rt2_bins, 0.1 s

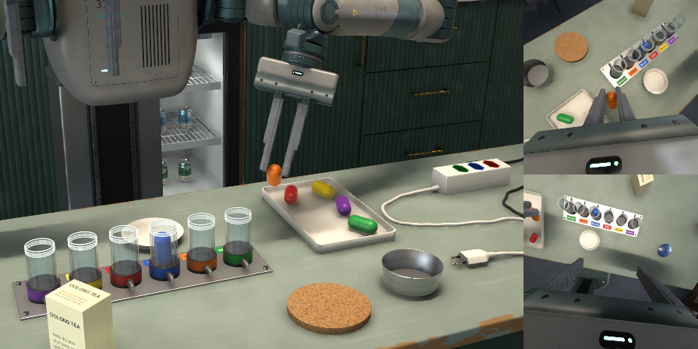R 474 -218 296, 0 0 -100, 0 -100 0, 128. L 586 77 135, 25 -38 -89, -58 -80 18, 24. Camera 1611 -483 606, -82 43 -38, 46 89 2

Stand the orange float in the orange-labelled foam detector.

0 128 128 128 128 128 128 0 131 119 131 120 117 123 255
